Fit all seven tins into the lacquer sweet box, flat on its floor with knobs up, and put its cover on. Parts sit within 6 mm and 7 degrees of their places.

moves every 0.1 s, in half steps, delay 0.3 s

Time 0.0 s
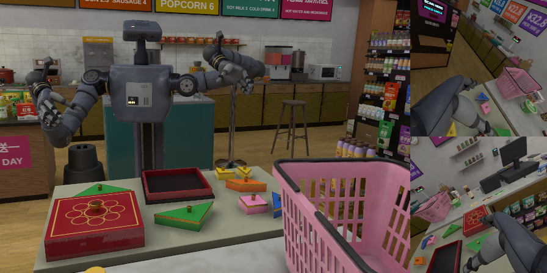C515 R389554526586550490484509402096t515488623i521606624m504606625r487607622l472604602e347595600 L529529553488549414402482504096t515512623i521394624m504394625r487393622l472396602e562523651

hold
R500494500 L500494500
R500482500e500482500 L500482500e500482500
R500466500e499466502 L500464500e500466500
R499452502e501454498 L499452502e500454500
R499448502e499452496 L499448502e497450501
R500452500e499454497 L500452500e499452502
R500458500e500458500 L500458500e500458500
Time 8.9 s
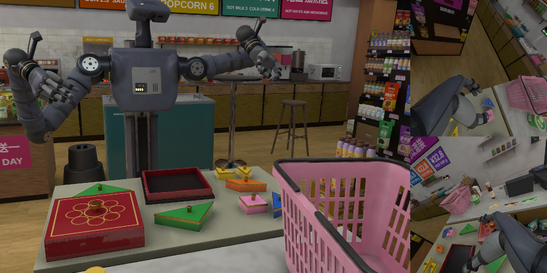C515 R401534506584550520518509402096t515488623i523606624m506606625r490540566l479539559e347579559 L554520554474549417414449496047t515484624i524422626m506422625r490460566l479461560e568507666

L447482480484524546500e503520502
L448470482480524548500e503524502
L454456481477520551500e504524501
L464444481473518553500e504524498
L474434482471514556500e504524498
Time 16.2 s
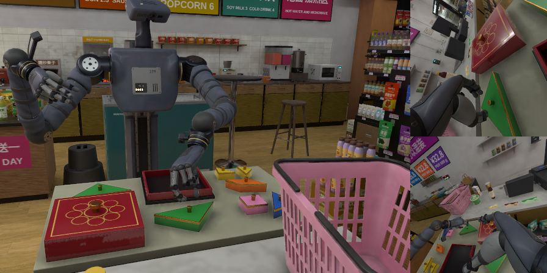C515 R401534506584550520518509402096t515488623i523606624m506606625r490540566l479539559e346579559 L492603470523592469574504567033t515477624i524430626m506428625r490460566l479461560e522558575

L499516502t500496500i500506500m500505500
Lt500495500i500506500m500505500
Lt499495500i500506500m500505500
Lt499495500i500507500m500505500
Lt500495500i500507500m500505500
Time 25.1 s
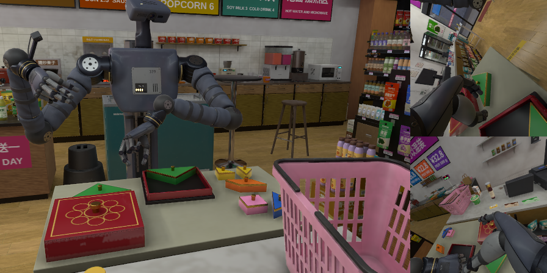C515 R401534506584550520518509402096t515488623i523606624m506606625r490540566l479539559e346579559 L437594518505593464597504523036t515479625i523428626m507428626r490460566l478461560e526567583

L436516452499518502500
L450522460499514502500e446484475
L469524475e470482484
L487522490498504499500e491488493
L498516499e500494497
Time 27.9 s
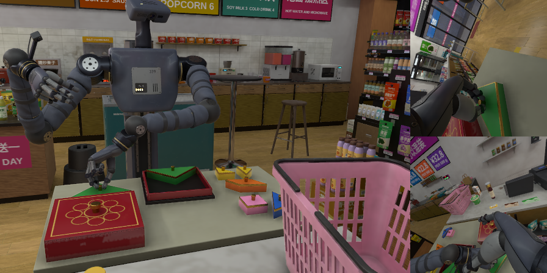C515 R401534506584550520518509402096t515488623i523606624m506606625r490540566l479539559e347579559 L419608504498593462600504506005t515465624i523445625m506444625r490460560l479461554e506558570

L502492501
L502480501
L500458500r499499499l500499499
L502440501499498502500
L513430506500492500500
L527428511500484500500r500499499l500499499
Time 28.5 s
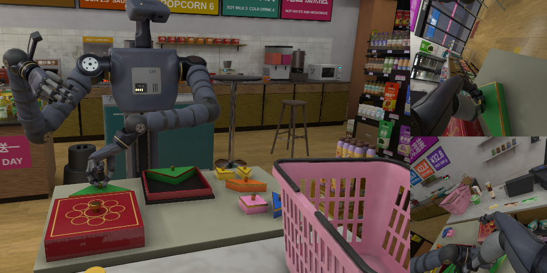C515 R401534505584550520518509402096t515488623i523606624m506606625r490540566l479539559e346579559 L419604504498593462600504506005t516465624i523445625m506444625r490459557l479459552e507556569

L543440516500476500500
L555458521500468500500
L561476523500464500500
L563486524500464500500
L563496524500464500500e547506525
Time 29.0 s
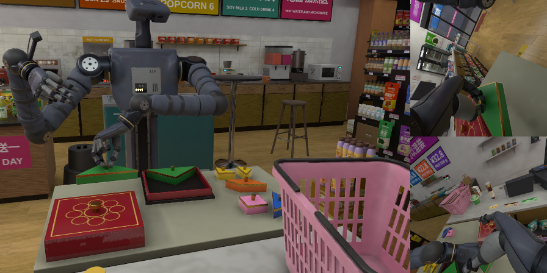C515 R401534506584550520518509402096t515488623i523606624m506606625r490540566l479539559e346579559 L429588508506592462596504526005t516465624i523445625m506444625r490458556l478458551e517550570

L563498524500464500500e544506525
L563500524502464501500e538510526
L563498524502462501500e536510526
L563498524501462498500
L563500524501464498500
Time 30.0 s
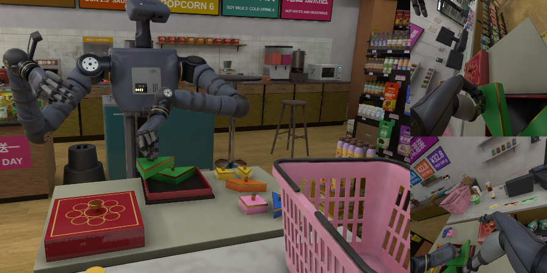C515 R401534506584550520518509402096t515488623i523606624m506606625r490540566l479539559e346579559 L462587520526593474561505579005t515465624i523445625m506444625r490457556l478458551e538555584

L564498523500464500500
L562500521501464498500e519500521
L562502521501464498500e518498519
L558506521501466498500e518502519
L552512518500470500500e515506520
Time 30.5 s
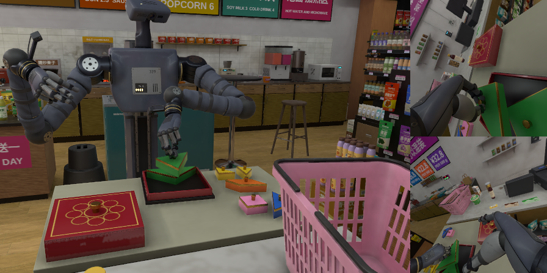C515 R401534506584550520518509402096t515488623i523606624m506606625r490540566l479539559e346579559 L480587527533593484532505595005t515465624i523445625m506444625r490457556l478458551e544557590

L542518515498476499500
L530524511501482498500
L513524506501490498500
L503518502
L499510502
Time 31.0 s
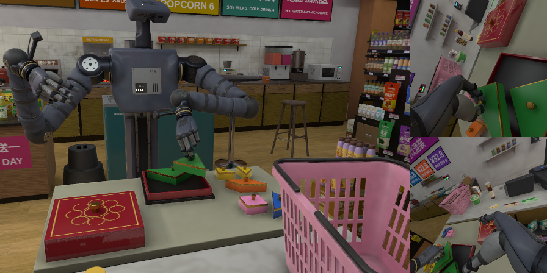C515 R402534506584550520518509402096t515488623i523606624m506606625r490540566l479539559e346579559 L493592532537593494506504600005t515465624i523445625m506444625r490457555l478458551e548559596

hold
hold
hold
hold
L498502499
L500506497502498501500
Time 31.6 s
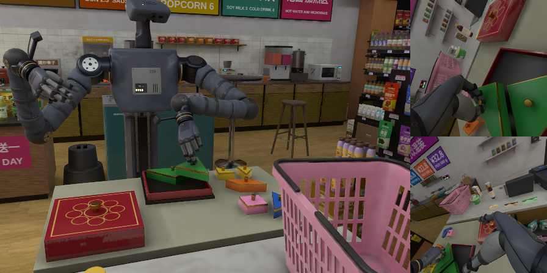C515 R401534506584550520518509402096t515488623i523606624m506606625r490540566l479539559e346579559 L493595532537593494505504600005t515465624i523445625m506444625r490457555l478458551e548560597

L500510497
L500508497502498501500
L498510499
L500512500t502485495
L500520500
L500524500
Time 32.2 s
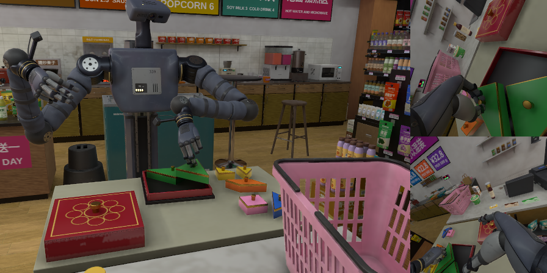C515 R401534506584550520518509402096t515488623i523606624m506606625r490540566l479539559e346579559 L493597531536593496504503600005t515465624i523445625m506444625r490457555l478458551e547561597

L499522504
L499518507
L502514507
L502510507
L501506506
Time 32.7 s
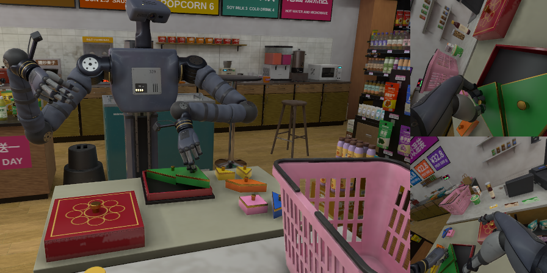C515 R401534506584550520518509402096t515488623i523606624m506606625r490540566l479539559e346579559 L493603532537593496504503600005t516465624i523445625m506444625r490457555l478458551e547564599

L499504502
hold
hold
hold
hold
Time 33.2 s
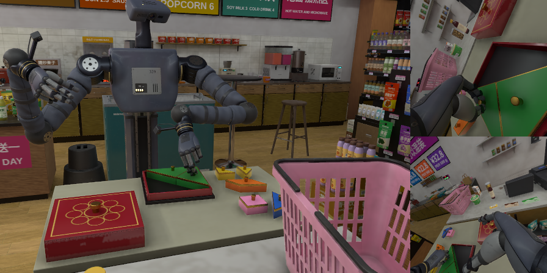C515 R401534506584550520518509402096t515488623i523606624m506606625r490540566l479539559e346579559 L493605532536593496504503600005t515465624i523446625m506444625r490457555l478458551e547565600

hold
Lt501492498i499504499m500503499
L499496502t500501500i500501500m500501500
Lt500501500i500499500m500499500
L500494500t500502500i500497500m500497500
L499490502t500503499i500496499m500496499
L497486500t500507500i500489500m500491500r500501502l500501501
Lt500511500i500485500m500487500r500502506l501502505
Li500488500r500501504l500501503
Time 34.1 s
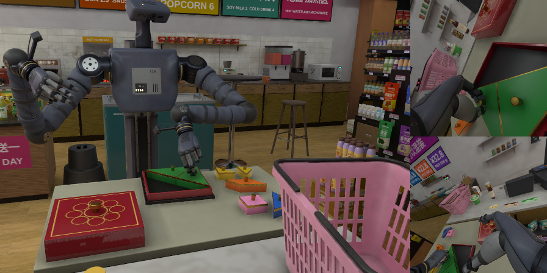C515 R401534506584550520518509402096t515488623i523606624m506606625r490540566l479539559e346579559 L493604532536593496504503600011t515468624i524443626m507442625r490457555l478458551e547564599

Lt500505500r500503504l501501505
Lr500501505l501501504
L500498503
L502492501r500499503l500501502
L503482502500502500500r500500502l500500501e507482495
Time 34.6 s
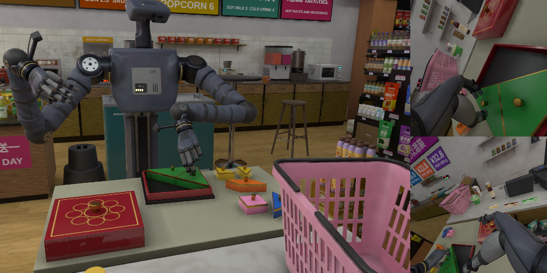C515 R401534506584550520518509402096t515488623i523606624m506606625r490540566l479539559e346579559 L493603532536593496504503600036t515479624i524428625m507428625r490460562l479460557e547564599

L517470508500508500500l500500501e521474509
L533462516500514500500
L555468531500524500500
L570478540500530500500
L579488545500534500500
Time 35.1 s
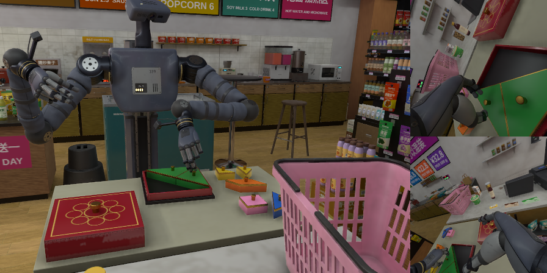C515 R401534505584550520518509402096t515488623i523606624m506606625r490540566l479539559e347579559 L496597534536593494509503599036t515479624i524428625m507428625r490460566l479461559e551560602

L582496545500536500500
L582498545500536500500
L582500545500536500500
L582502545500536500500
L582502545502536501500
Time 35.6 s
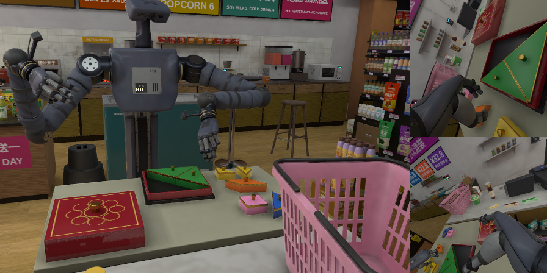C515 R401534506584550520518509402096t515488623i523606624m506606625r490540566l479539559e347579559 L516594545533593483540503592036t515479624i524428625m507428625r490460566l479461559e568545631

L577504541502534501500
L571510536500530500500
L556518529498524499500
L539524521500518500500
L521524512500512500500
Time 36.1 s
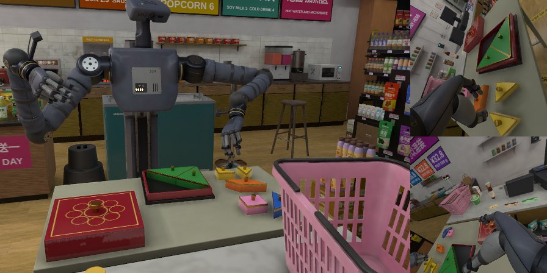C515 R401534506584550520518509402096t515488623i523606624m506606625r490540566l479539559e347579559 L537595556526593474566503575036t515479624i524428625m507428625r490460566l479461559e571529656

L508520503
L500512500
hold
hold
hold
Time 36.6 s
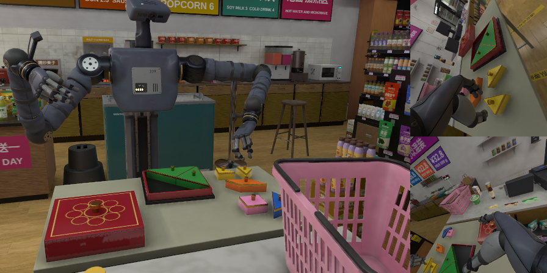C515 R401534506584550520518509402096t515488623i523606624m506606625r490540566l479539559e346579559 L542600559524593471573503569036t515479624i524428625m507428625r490460566l479461559e571528659

hold
L500508500t500496500i500504500m500505500
L498516499499500502500
L498526499t500496500i500504500m500505500
L498530499t500497500i500504500m500505500
L499526502t500497500i500504500m500505500
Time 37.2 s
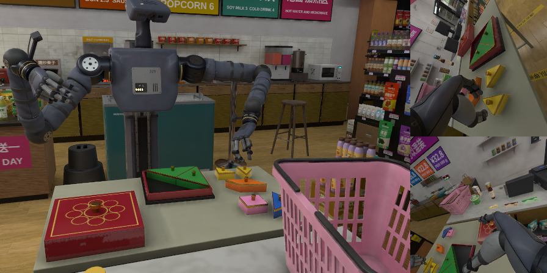C515 R401534506584550520518509402096t515488623i523606624m506606625r490540566l479539559e346579559 L542602559524593471572503569030t515476624i524430625m507432625r490460566l479461559e571529659

L499520502t500497500i500505500m500505500
Lt500497500i500505500m500505500
L500502500t500497500i500505500m500505500
Lt500496500i500505500m500505500
Lt500496500i500505500m500505500
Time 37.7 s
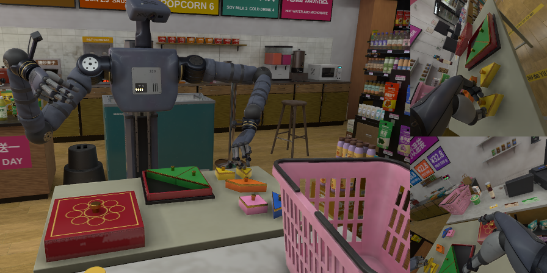C515 R401534506584550520518509402096t515488623i523606624m506606625r490540566l479539559e346579559 L542608559523593471572504569018t515471624i524438625m507440625r490460566l479461559e571531657

Lt500496500i500505500m500505500
Lt500501500i500505500m499500500
Lt500496499i499502499m500502499
Lt501489497i499503498m500504497r500499498l500500498
Lt502483495i499505498m500507497r500500497l501500497
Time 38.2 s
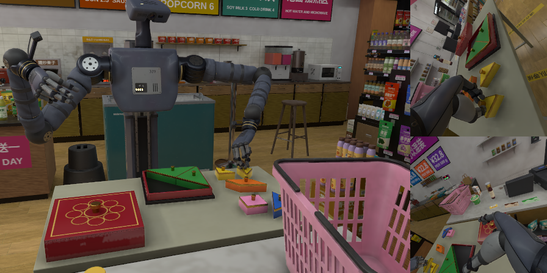C515 R401534506584550520518509402096t515488623i523606624m506606625r490540566l479539559e346579559 L542608559523593470572504569010t515469625i524443626m506444626r490460566l479461559e571531657

Lt501489497i499504499m499506498r500500497
Lt500490497i499505498m499507497r500500497l501499497
Lt500489497m499508496r500500497
Li499505498r500500497l500500498
Lt500489497i499504499m500507497r500500497l500500498
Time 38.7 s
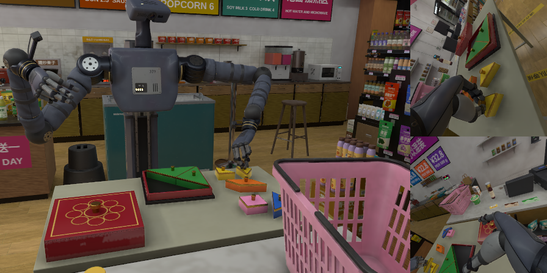C515 R401534506584550520518509402096t515488623i523606624m506606625r490540566l479539559e347579559 L542608559523593471572504569006t516466624i523445625m506444626r490460563l479461556e571531657

hold
Lr500499497l500499498
hold
L500498500
L500490500r499499499l500499499
L500476500
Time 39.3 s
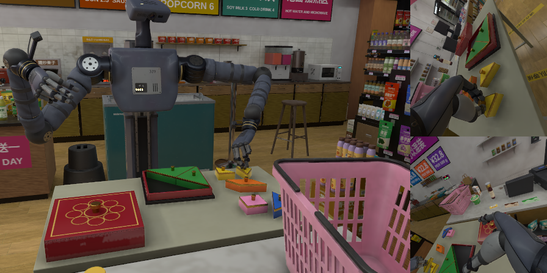C515 R401534506584550520518509402096t515488623i523606624m506606625r490540566l479539559e346579559 L542608559523593471572504569006t516466624i523445625m507445625r490459557l479459552e571531657

L498456499
L491438498r500499499
L472432493t500487496i499505498m499508496
L452436487500502500500t500486495m499509496r500499499
L428452478500504500500t500484494i499506497m499510495
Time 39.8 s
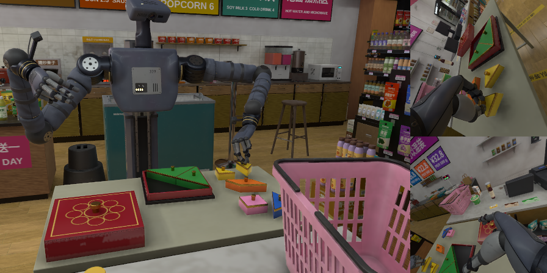C515 R401534506584550520518509402096t515488623i523606624m506606625r490540566l479539559e346579559 L541598559523593470572504569006t516466624i523446625m507445625r490458556l478458551e571528659

L412468473500506500500e506520444
L398484470499506502500i499506498
L394492469499506502500t500485495
L390498471500506500500
L391498470500506500500
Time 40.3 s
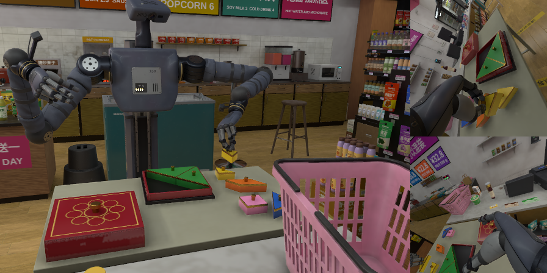C515 R401534506584550520518509402096t515488623i523606624m506606625r490540566l479539559e346578559 L519588552522593469575504566005t516466624i524446625m506445625r490457556l478458551e572532649

L391498470499506502500
L391498470499506502500
L390498471500506500500e456540388
L391498470500506500500
L396500471500506500500
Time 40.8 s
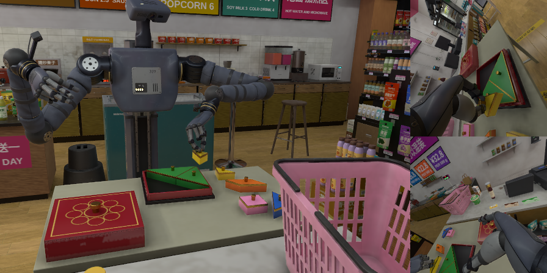C515 R401534506584550520518509402096t515488623i523606624m506606625r490540566l479539559e346579559 L493588545520593468578505562005t516466624i524446625m506445625r490457556l478458551e566545622

L402502473500506500500
L411504477
L421508480497504500500
L437518483499504502500
L454524487
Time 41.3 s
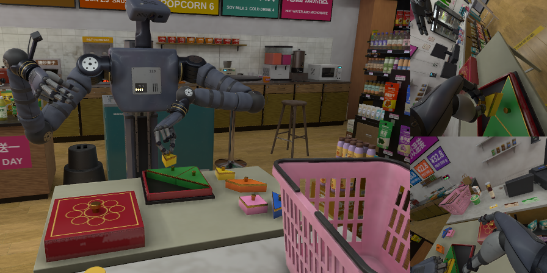C515 R401534506584550520518509402096t515488623i523606624m506606625r490540566l479539559e346579559 L463589536519593467581504558005t516466624i524446625m506445625r490457556l478458551e550554596

L477526494
L493522499
hold
L502502501
hold
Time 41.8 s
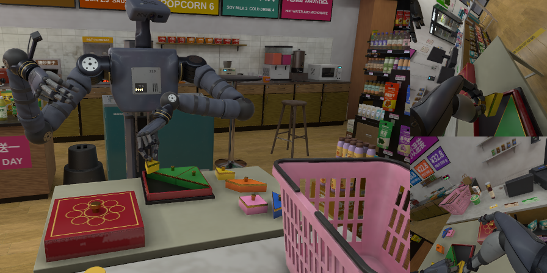C515 R401534506584550520518509402096t515488623i523606624m506606625r490540566l479539559e346579559 L455595534518593467582505557005t516466624i524446625m506445625r490457556l478458551e542559590

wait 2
L500500500
L500502500500500497500
L500506500501500496500
L497506500502500494500
L497506500504500495500e494490488
L498506499504500495500
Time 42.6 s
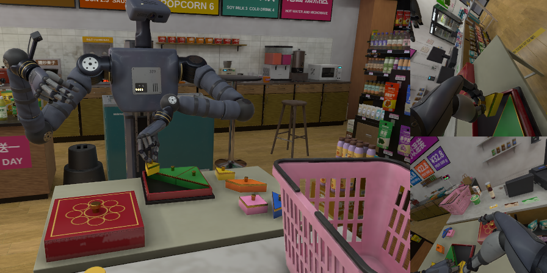C515 R401534506584550520518509402096t515488623i523606624m506606625r490540566l479539559e346579559 L455595534519592467582504557005t516466624i524446625m506445625r490457556l478458551e541560590

L501504498
L500506500501500498500
L499508502
L499514502
L500522500
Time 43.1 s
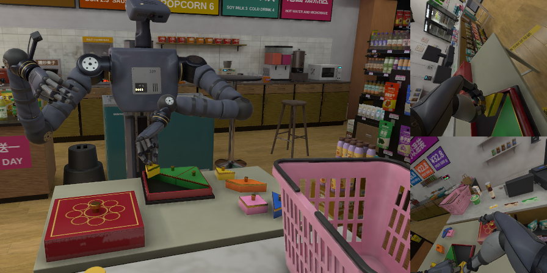C515 R401534506584550520518509402096t515488623i523606624m506606625r490540566l479539559e347579559 L455597534522593469582499557005t516466624i524446625m506445625r490457556l478458551e540558588

L500526500
L498522503
L494518508
L492512507
L492508507
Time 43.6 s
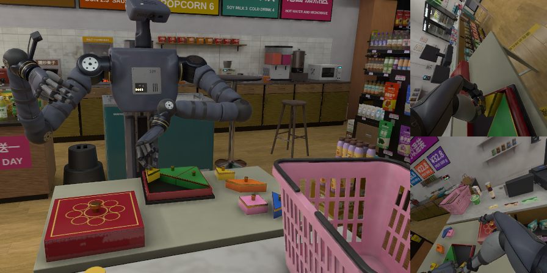C515 R401534506584550520518509402096t515488623i523606624m506606625r490540566l479539559e346579559 L455602534522593469582499557005t516466624i524446625m506445625r490457556l478458551e539561589

L496506505
L499506502
L500504500
hold
Lt499484495i499505498
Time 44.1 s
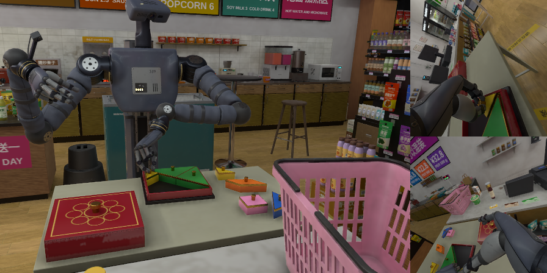C515 R401534506584550520518509402096t515488623i523606624m506606625r490540566l479539559e346579559 L453605535522593469582499557005t516466624i524446625m506445625r490457556l478458551e538563590

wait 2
Lt499492498i499502499m500505498
L500500500t501500500i500499500m500501500
L499498502t500501500i500498500m500499500
L499496502t500502500i500497500m500497500
L499492502t500503499i500496500m500496499
L499488502t500507499i500490500m500489499r500501502l500501502
L499490502t499511500i500485501m500485500r500503503l500502504
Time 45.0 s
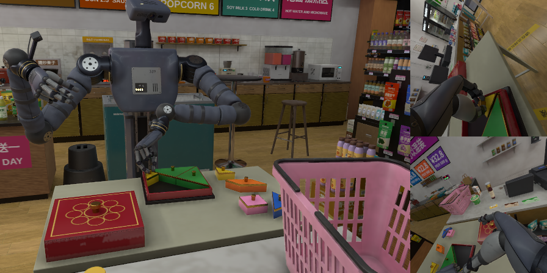C515 R401534506584550520518509402096t515488623i523606624m506606625r490540566l479539559e347579559 L453605535522593469582499557010t516469625i524444625m507444626r490457556l478458551e538563590

Lt499508501r500502506l500501503
Lr500501504l501501505
Lr500500503
Li500499500r500500502l501501504
L500492500r500500502l500500502
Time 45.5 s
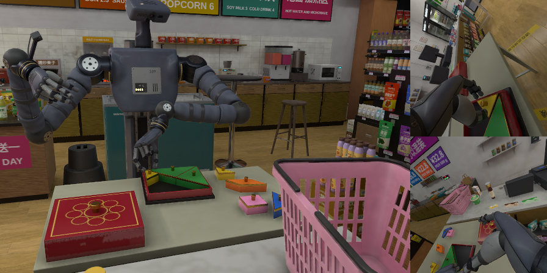C515 R401534506584550520518509402096t515488623i523606624m506606625r490540566l479539559e346579559 L453603536522593469582499557036t515479625i524429625m507428625r490460561l478460555e538563589

L504480498r500500502
L518468494498496499500r500500502
L537462486498492499500r500500502
L558468475500486500500
L575478467500480500500
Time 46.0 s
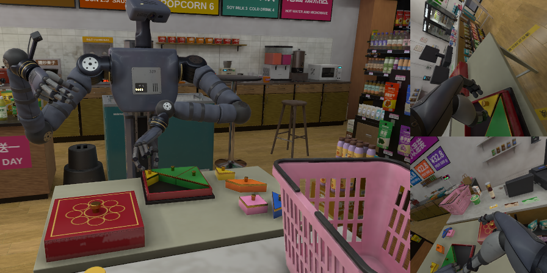C515 R401534506584550520518509402096t515488623i523606624m506606625r490540566l479539559e346579559 L454600535523592469582499558037t515479625i524428626m507427625r490460565l478461559e539561589

L587488462500476500500
L594496460497476500500
L596498459497476500500e536480531
L596500459498474499500
L595498458498474499500
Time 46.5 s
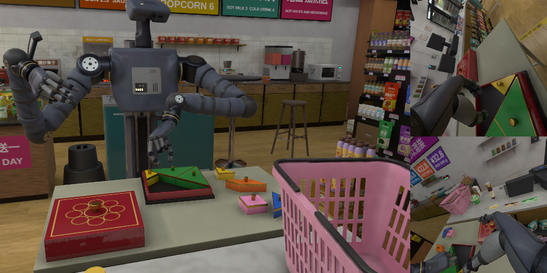C515 R401534506584550520518509402096t515488623i523606624m506606625r490540566l479539559e347579559 L472594528527592473572499570037t515479625i524428626m507427625r490460566l478461559e549556595

L595500458498476499500
L595498458498476499500
L596498459497474500500
L596500459497474500500
L596502459498474499500
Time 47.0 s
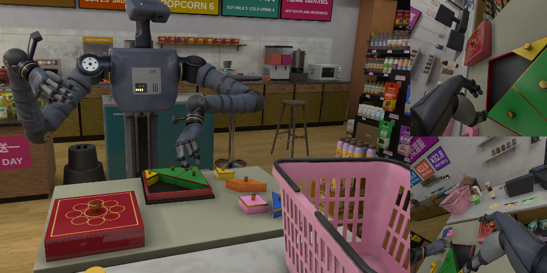C515 R401534506584550520518509402096t515488623i523606624m506606625r490540566l479539559e346579559 L501594516534592479552500585037t515479625i524428626m507427625r490460566l478461559e555552601

L595500458497476498500e506488502
L595498458497476498500e504486498
L595498458498476499500
L595498458498474499500
L594500460498476499500
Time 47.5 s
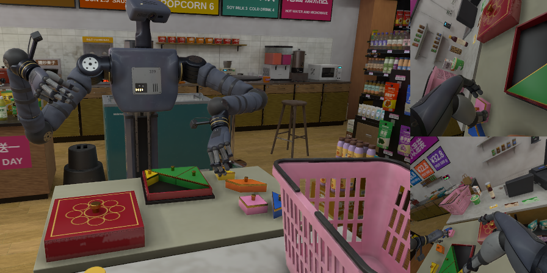C515 R401534506584550520518509402096t515488623i523606624m506606625r490540566l479539559e346579559 L527594505539591486531502595037t515479625i524428626m507427625r490460566l478461559e557549603

L590502461497476498500
L584504465497478498500
L575510467498480499500
L560516473498484499500
L543522481498488499500
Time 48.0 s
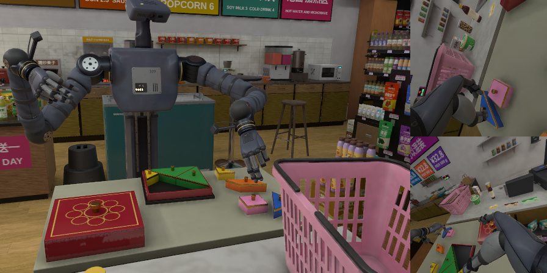C515 R401534506584550520518509402096t515488623i523606624m506606625r490540566l479539559e347579559 L549594495541591493511503599037t515479625i524428626m507427625r490460566l478461559e555548599

L524522489
L508518496
L500510500
hold
L500500500
